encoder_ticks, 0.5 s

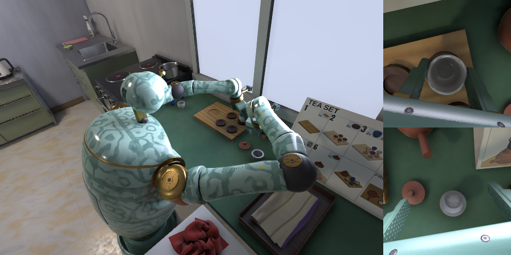R joints 135 49 -108 112 -115 86 -152, 584 -209 907, 35 6 -94, 17 -99 0, 110. L joints 109 7 -87 59 106 -89 56, 712 8 847, 31 -15 -94, -41 -91 1, 51. Torso joints 149. Base. Camera 13 -567 1519, 40 66 -64, 80 -59 -12
3581,2600,818,3322,738,3029,323,110,3289,2124,1063,2719,3251,1031,2682,51,149,0,0,2048

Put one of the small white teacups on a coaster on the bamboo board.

3581,2600,818,3322,738,3029,323,110,3281,2121,1061,2716,3243,1038,2678,45,149,0,0,2048
